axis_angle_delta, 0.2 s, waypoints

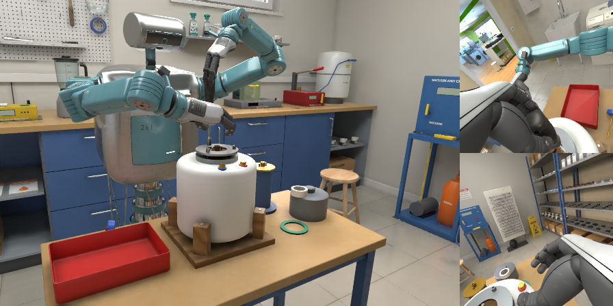R 600 2 1089, -58 58 -57, 71 71 0, 46, tips 15 17 124, 22 78 125, 4 77 125. L 427 74 1200, -14 -16 -98, -76 65 0, 35, tips 14 -22 125, 21 -71 126, 4 -71 125. Base. Camera 1331 -402 1243, -82 51 -26, 52 86 3

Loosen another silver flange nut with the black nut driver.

right position: 0.0 0.0 0.0; rotation: -0.70 0.69 0.20 0.1; gripper: 4.6; thumb: 0.0 0.0 0.0
left position: 0.2 0.2 -0.1; rotation: -0.78 0.62 0.03 17.6; gripper: 3.2; thumb: 0.1 -0.4 0.0; index: 0.0 0.3 0.0; middle: 0.0 0.3 0.0
base: 0.0 0.0 0.0
